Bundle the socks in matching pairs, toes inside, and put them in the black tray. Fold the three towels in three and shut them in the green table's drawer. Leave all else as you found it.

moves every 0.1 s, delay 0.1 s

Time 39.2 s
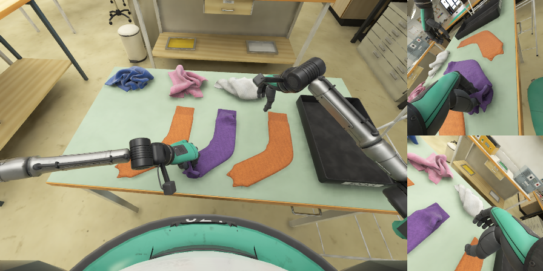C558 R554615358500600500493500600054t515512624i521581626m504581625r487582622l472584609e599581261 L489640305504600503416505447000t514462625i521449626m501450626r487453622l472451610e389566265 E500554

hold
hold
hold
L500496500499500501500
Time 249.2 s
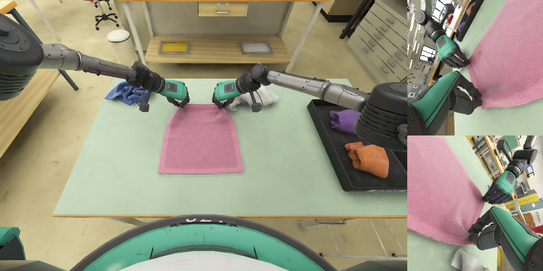C558 R518636372495595530400495498000t516535625i522549625m505550626r487546622l472549609e580559293 L477636372505595530400505502000t516465625i521450626m508452625r487453621l472451609e427538301 E500554

R500504505 L500504505
R500502502
L500499500500499500500
hold
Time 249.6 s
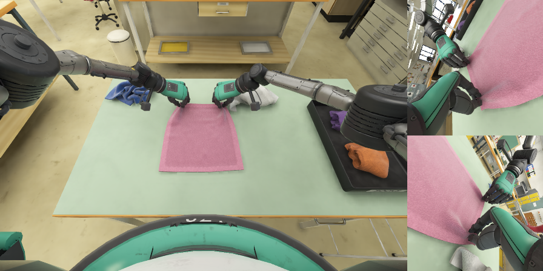C558 R518638374495595530400495499000t516535625i522549625m505550626r487546622l472549609e577560294 L477637373505595530400505501000t516465625i521450626m508452625r487453621l472451609e429540301 E500554

hold
hold
R501499499499500500500t505541479i497478489m500487493r500501500 L498500500t505458478i497523488
R502499499t503529487i498489494m499496496r499508501l498506501 L497500500t503470487i498512494m497503497r499493501l498493502
R503499500t500502498i500509500m500511499r499519501l498516501 L497499499t500497497i500492500m496486500r499483502l498484502e495503500
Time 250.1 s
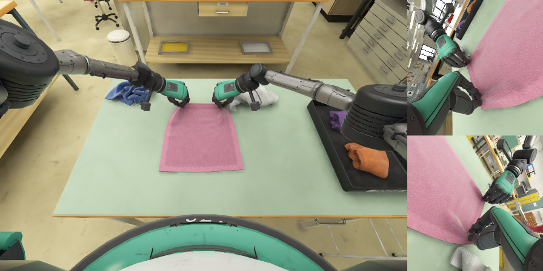C558 R518637374495595529400495499000t515535625i521550626m502549626r487549622l472551610e577560294 L477637374505595530400505501000t515465625i521449626m507451625r487451622l472450609e428540301 E500554

Rt500483500i500523500m501521500r500526500l500523500 L497499499t499517500i500478500m497475502r499475501l500473500e493502498
R502500500t500478500i500522500m501524500r500518499l502522499 L497500499t500520500i501478500m499474501r501483500e495503499
R502499499i500520499m500518500r501509499 L497500500t500520501i500480499r502492498e497503499
R503499500t500493500i500508500m500508500r501506499l501507499 L497499500t500507500i500491499m500494499r501493499l501495499e496502499
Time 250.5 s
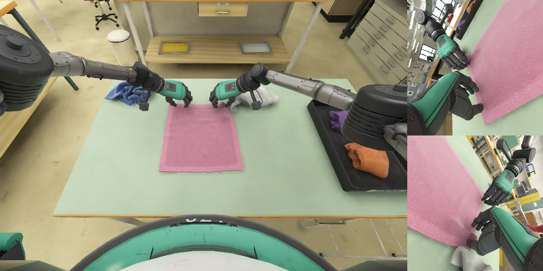C558 R519637374495596529400495499042t515518624i521574625m504575625r487572622l472576610e578560293 L475637374505595530400505501042t515482625i521426626m504424625r487429622l472424609e426541300 E500554

R503499500 L497499499t500501500i500498500e496502500
R503500500t500501500 L497500499e495503499
R502499500i500499500 L497499500e496502499
R502499500 L496499500e497502500
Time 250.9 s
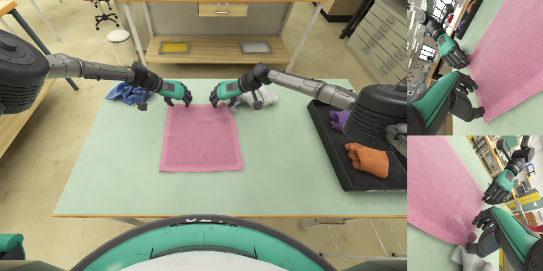C558 R520637374495596529400495499045t515517624i521577626m504577625r488577621l472579609e578559293 L474637373505595530400505501045t515483625i521424626m504423625r487423622l472422609e424542300 E500554

R503498499 L497497499e496500500
R504491497 L496491497e490494498
R505485495 L495483495499500500500e484489496
R506481491500502501500 L494480491499498498500e477487493
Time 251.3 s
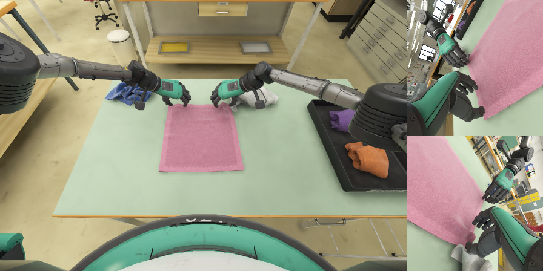C558 R522634373495595529400495499045t515517624i521576626m504577625r488577621l472579609e582557293 L472634372505595530400505501045t515483625i521424626m504423625r487423622l472422609e420539299 E500554

R507482486499504501500 L493483486499496496500e472489490
R507486481498508503500 L494487482499493493500
R506491477497511504500 L494492479498490490500
R505495474497512505500 L495496476498488489500
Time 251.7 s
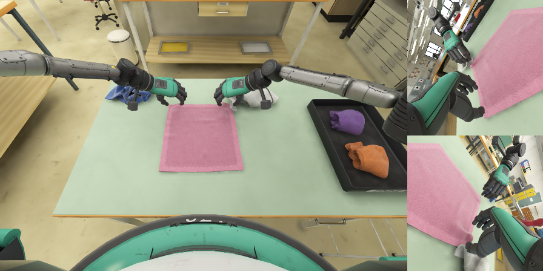C558 R524628366495596528401492509045t515517624i521576626m504577625r488577621l472579609e594552288 L470628366511595529401514491045t515483625i521424626m504423625r487423622l472422609e408536294 E500554

R504496472496512505500 L496498473498488489500
R504498470496513506500 L497499471498489489500
R503498469497513505500e521481487 L497499470497489489500
R503499467496513503500 L498500467496488492500
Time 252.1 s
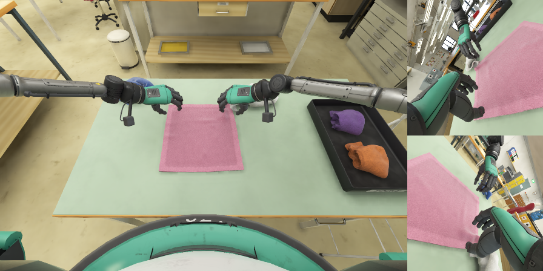C558 R526627353492597525405485528045t515517624i521576626m504577625r488577621l472579609e604547281 L469627354521594528408528474045t515483625i521424626m504423625r487423622l472422609e394539283 E500554

R502499467494513502500 L499500464495488496500
R501501466493512502500e511483492 L500500463494488499500
R501501466494511501500e514502484 L500501463493489501500
R501502465494511500500 L500502461493490502500
